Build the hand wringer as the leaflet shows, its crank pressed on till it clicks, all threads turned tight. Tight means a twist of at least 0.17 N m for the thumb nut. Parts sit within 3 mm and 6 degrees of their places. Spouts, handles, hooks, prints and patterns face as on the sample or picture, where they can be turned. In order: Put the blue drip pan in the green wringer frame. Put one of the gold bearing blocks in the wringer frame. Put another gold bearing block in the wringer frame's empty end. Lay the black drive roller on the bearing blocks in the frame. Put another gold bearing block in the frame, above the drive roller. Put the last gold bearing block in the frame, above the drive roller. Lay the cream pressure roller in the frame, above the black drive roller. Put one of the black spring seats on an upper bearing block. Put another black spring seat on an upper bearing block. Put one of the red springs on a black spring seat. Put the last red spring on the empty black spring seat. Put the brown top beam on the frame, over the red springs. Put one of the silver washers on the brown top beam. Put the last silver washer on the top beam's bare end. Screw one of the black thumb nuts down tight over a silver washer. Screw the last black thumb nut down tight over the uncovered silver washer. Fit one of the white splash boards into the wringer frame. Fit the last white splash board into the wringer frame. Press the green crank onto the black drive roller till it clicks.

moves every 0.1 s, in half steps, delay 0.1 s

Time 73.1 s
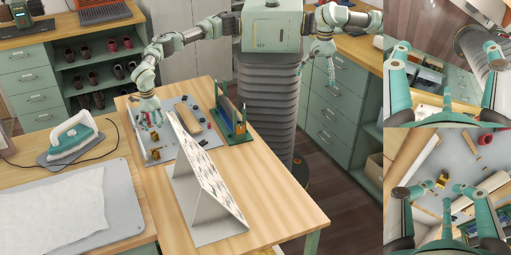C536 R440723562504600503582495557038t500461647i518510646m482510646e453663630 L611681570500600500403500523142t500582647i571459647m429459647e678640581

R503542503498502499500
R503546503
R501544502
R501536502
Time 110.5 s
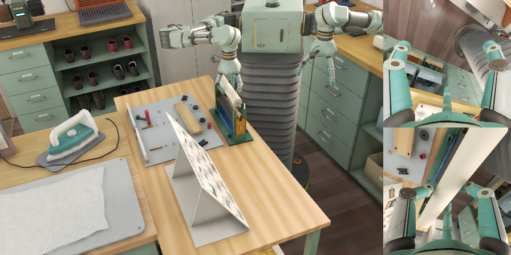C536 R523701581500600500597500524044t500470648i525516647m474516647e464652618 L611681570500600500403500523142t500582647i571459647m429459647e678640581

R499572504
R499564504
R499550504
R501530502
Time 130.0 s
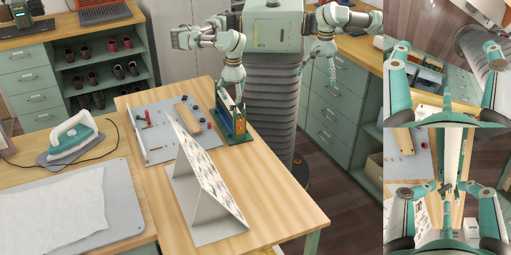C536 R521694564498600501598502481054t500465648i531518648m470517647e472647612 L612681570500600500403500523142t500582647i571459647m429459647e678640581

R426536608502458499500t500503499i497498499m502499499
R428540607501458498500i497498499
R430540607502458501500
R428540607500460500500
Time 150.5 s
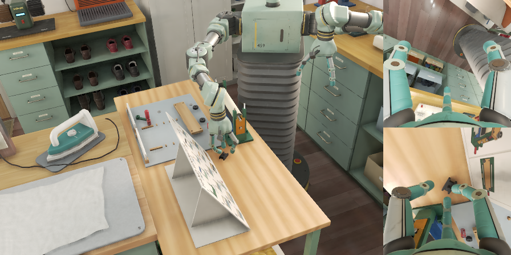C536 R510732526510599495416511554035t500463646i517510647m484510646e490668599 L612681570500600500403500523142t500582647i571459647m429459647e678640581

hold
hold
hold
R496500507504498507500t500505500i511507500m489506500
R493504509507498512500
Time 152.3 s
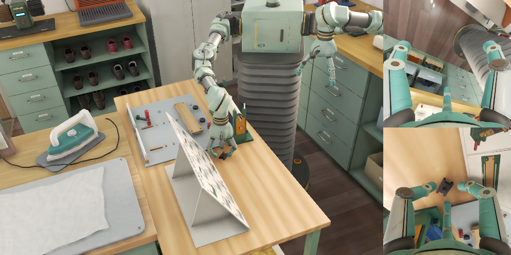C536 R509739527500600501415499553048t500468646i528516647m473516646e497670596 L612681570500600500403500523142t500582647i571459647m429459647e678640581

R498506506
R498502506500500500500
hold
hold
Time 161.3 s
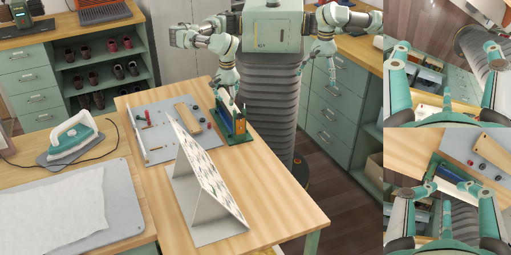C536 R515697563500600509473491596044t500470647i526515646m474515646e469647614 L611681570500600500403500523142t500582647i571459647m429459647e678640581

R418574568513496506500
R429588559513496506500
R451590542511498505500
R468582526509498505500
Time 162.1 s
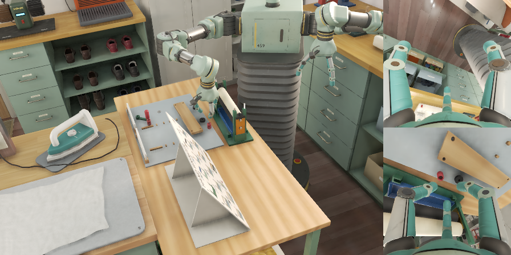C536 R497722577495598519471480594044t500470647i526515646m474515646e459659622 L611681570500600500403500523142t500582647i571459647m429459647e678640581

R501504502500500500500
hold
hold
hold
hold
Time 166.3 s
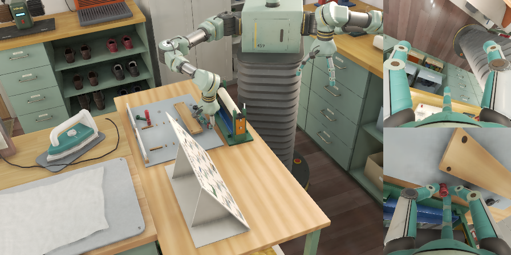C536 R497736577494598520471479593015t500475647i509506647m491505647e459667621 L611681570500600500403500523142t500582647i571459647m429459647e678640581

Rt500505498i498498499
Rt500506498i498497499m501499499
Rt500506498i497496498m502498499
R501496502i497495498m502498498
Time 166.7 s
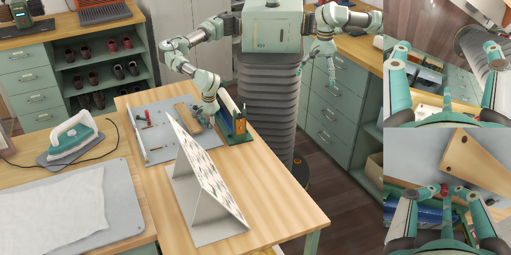C536 R497736577494598520471479593014t500477647i509506647m491506647e459667621 L611681570500600500403500523142t500582647i571459647m429459647e678640581

R501488502m502497498
R501474502i498495498m503497498
R501452504
R504432509
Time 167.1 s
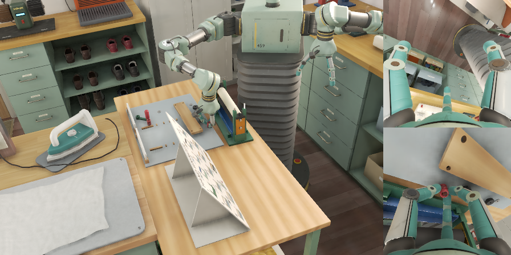C536 R497734577494598520471479593013t500478647i509505647m491505646e459665621 L611681570500600500403500523142t500582647i571459647m429459647e678640581

R511410526498502499500
R522398548
R529392566500504500500
R535394576e488456521
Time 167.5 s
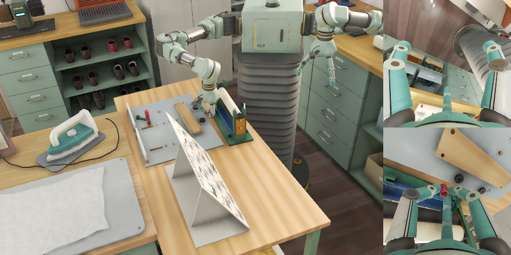C536 R499719582495598520472480594013t500477647i509505647m491505646e457656625 L611681570500600500403500523142t500582647i571459647m429459647e678640581

R537396583502504501500e490456522
R539400584
R538400586502504501500
R538406586
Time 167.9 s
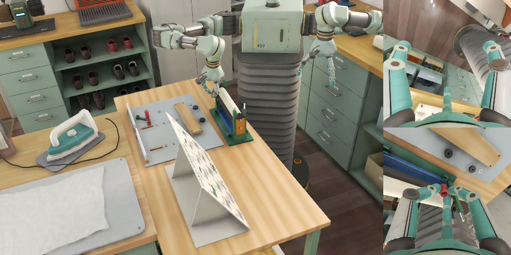C536 R506701596495598520474480594013t500477647i509505647m491505646e455648629 L611681570500600500403500523142t500582647i571459647m429459647e678640581

R535422581500504500500
R532446571
R524478555
R515504535
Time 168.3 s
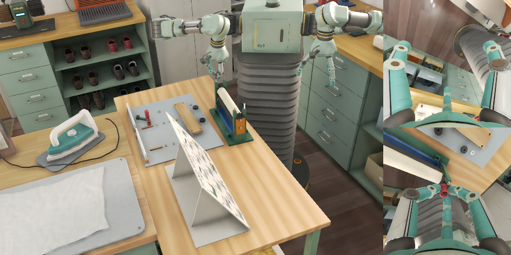C536 R512689609495598519476480595013t500477647i509505647m491505646e454643631 L611681570500600500403500523142t500582647i571459647m429459647e678640581

R507516519
R504514507
R501508504
hold
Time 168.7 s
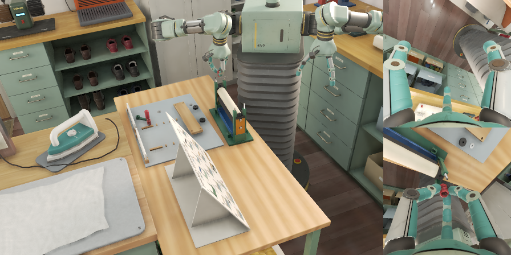C536 R513691612495598520476479595013t500477647i509505647m491505646e454645631 L611681570500600500403500523142t500582647i571459647m429459647e678640581

R501500502
hold
hold
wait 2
R501504502500502500500
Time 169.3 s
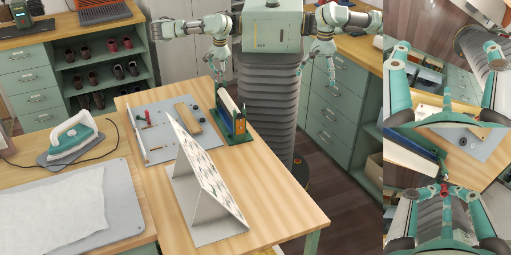C536 R513692612495598520476479595013t500477647i509505647m491505646e454646631 L611681570500600500403500523142t500582647i571459647m429459647e678640581

R501512502
R499518502
R499522502
R499530504
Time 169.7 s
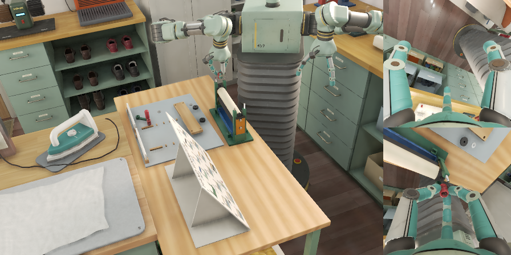C536 R513695612495598520476479595013t500477647i509505647m491505646e454648631 L611681570500600500403500523142t500582647i571459647m429459647e678640581

R501542504
R501544502
R501542502
R501528502
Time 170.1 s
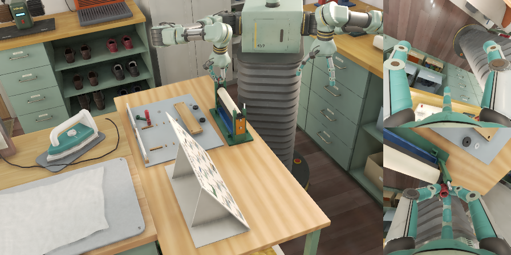C536 R513702612495598520476479595013t500477647i509505647m491505646e453653630 L611681570500600500403500523142t500582647i571459647m429459647e678640581

R499518502
hold
hold
hold
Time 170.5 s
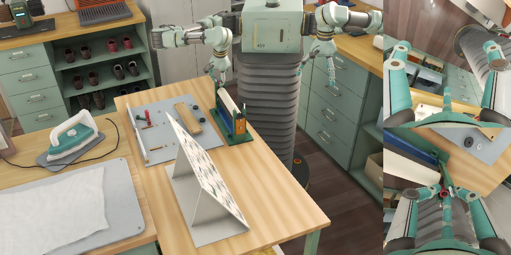C536 R513704612495598520476479595013t500478647i509505647m491505646e453654630 L611681570500600500403500523142t500582647i571459647m429459647e678640581

Rt500498499i502501500m498501500
hold
R501498502t500497499i502501500
Rt500497500i503500500m498501500
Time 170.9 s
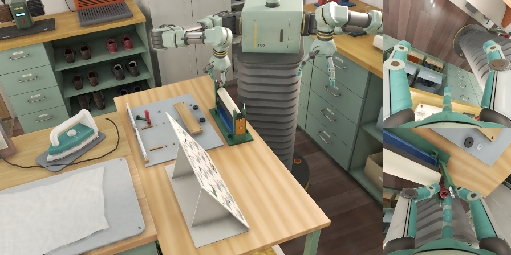C536 R513705612495598520476479595017t500475646i510507647m490506646e453654630 L611681570500600500403500523142t500582647i571459647m429459647e678640581

Rt500495500m497500500
Rt500494501i503499500
Ri501498501m498500500
Ri499497500m499501500
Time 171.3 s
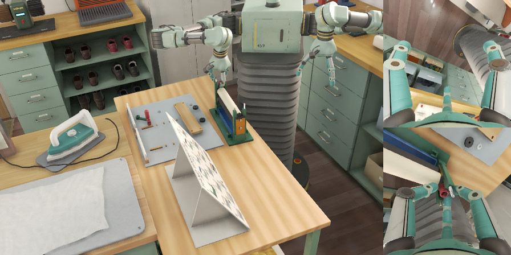C536 R513705612495598520476479595024t500469647i512506647m488507646e453654630 L611681570500600500403500523142t500582647i571459647m429459647e678640581

hold
Ri498498499
Ri497499499
Rm501500500
Ri497500499
R501494502
R501480502
R499460502i500499500
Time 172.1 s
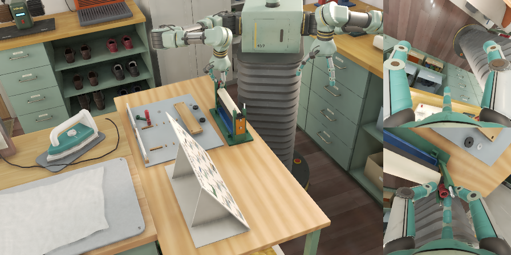C536 R513704612495598520476479595022t500468647i509506647m488508646e453654630 L611681570500600500403500523142t500582647i571459647m429459647e678640581

R492440500i501500500
R476430497498500499500i502500500
R441454489496498499500m500499500
R407490482494498498500i502501500
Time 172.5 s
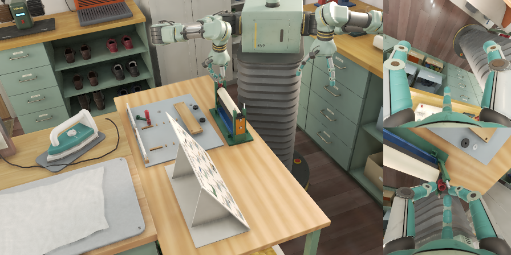C536 R511695611495598520476480595022t500468647i510506646m488508646e452647634 L611681570500600500403500523142t500582647i571459647m429459647e678640581

R384522478492498498500
R377538478492498498500
R377542478490498497500
R382544477490498499500
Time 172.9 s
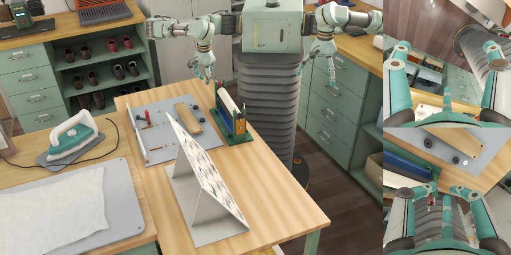C536 R491698607497599516475484595023t500468647i511507646m488507646e444649649 L611681570500600500403500523142t500582647i571459647m429459647e678640581

R382544477490498499500
R384544476492498500500
R382544475492498500500
R384544476492498500500
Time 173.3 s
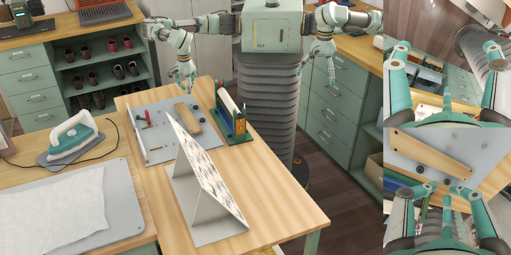C536 R471706602498599510474490596023t500468647i511507647m488507646e440654660 L611681570500600500403500523142t500582647i571459647m429459647e678640581

R382546477490498499500
R382546477490498499500
R384544478490498499500
R386542476492498500500
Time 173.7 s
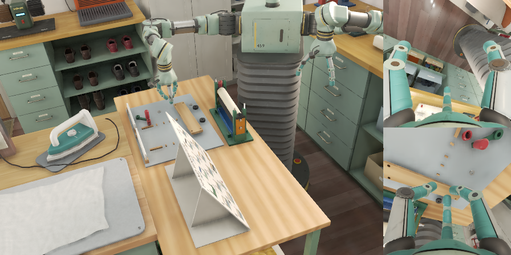C536 R450715598500600505472495596023t500468647i511507647m488507646e438658665 L611681570500600500403500523142t500582647i571459647m429459647e678640581

R400536480492498500500
R418530483494498500500
R441520488
R461514491496498501500
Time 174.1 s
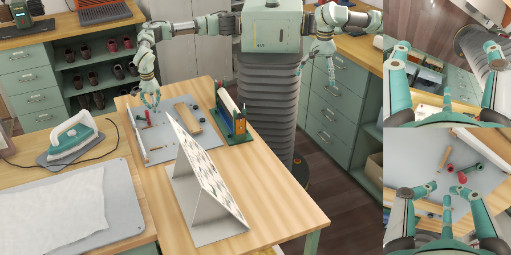C536 R432722594501600501471499596023t500468647i511507647m488507646e438660663 L611681570500600500403500523142t500582647i571459647m429459647e678640581

R476506495
R488502499
R496498501
hold
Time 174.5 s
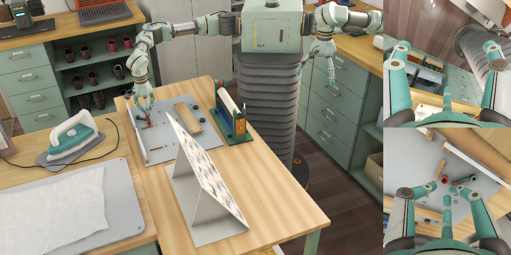C536 R427724593500600500471500596023t500468647i511507647m488507646e438661663 L611681570500600500403500523142t500582647i571459647m429459647e678640581

hold
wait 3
R506496502
hold
hold
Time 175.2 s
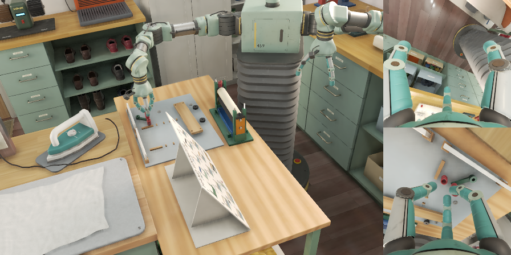C536 R428724592500600500471500596023t500468647i511507647m488507646e438661663 L611681570500600500403500523142t500582647i571459647m429459647e678640581

hold
Ri502501500m498501500
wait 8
R501510502
R501524502
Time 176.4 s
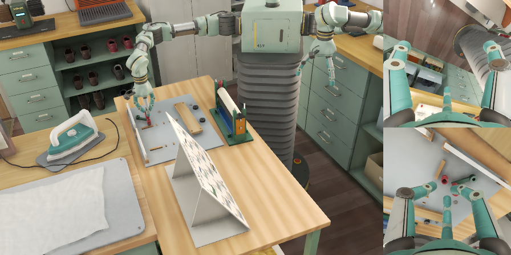C536 R428724592500600500471500596026t500468647i513508647m487508646e438661663 L611681570500600500403500523142t500582647i571459647m429459647e678640581

R501540502
R501546502
R501544502
R501536502
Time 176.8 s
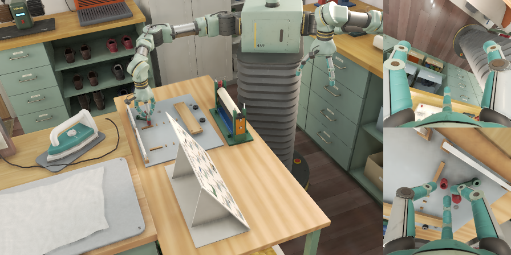C536 R427732593500600500471500596026t500468647i513508647m487508646e438664662 L611681570500600500403500523142t500582647i571459647m429459647e678640581

R502522501
R504514501
hold
hold
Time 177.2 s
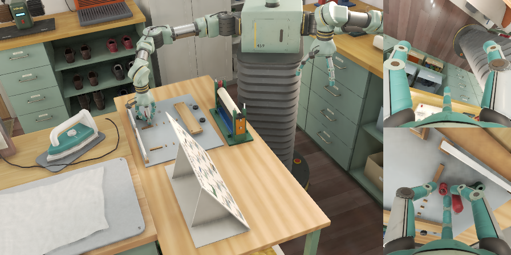C536 R427736593500600500471500596026t500468647i513508647m487508646e439666662 L611681570500600500403500523142t500582647i571459647m429459647e678640581

hold
R501498502t500503500i498499500m502499500
hold
hold
Rt500503500i498499500m502499500
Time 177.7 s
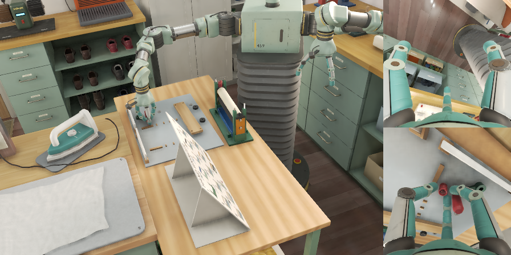C536 R427736593500600500471500596022t500471647i512507647m488507646e439666662 L611681570500600500403500523142t500582647i571459647m429459647e678640581

Rt500503500i498499500m502499500
Rt500504500i498499500m502499500
Rt500504500i498499500m502499500
Ri498499500m502499500
Rt500502500
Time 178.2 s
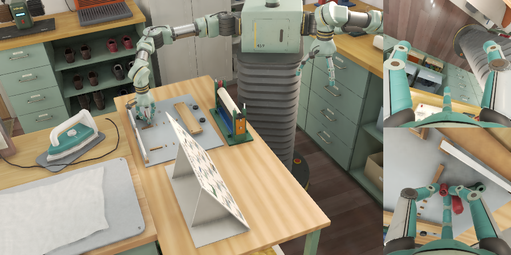C536 R427736593500600500471500596016t500476647i510506647m490506646e439666662 L611681570500600500403500523142t500582647i571459647m429459647e678640581

Rt500503500m502498500
Rt500504499i499499500
Rt500505498i498498499
Ri498497499m502497499
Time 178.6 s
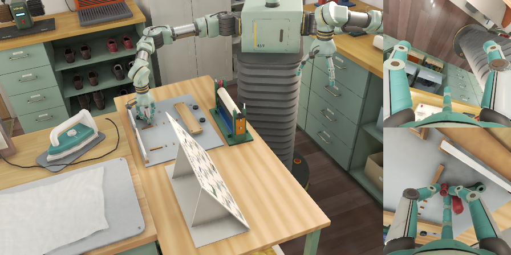C536 R427736593500600500471500596014t500477647i509506647m491506647e439666662 L611681570500600500403500523142t500582647i571459647m429459647e678640581

R502494501i498496498
R502486501m502496498
R504474501
R506454502
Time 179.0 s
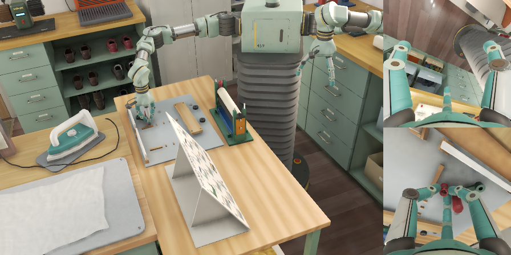C536 R427734592500600500471500596013t500477647i509505647m491505647e439665662 L611681570500600500403500523142t500582647i571459647m429459647e678640581

R513436499
R539426486
R572428473502502501500
R600438462
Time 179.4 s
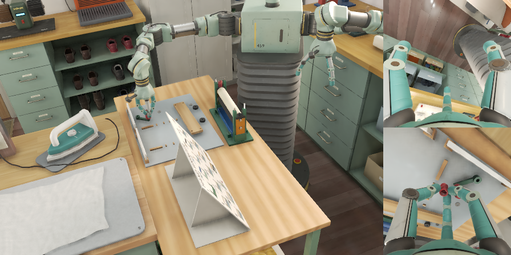C536 R432724591500600500471500596013t500477647i509505647m491505647e439661661 L611681570500600500403500523142t500582647i571459647m429459647e678640581

R612446457
R616454456500502500500
R619458455
R621460455
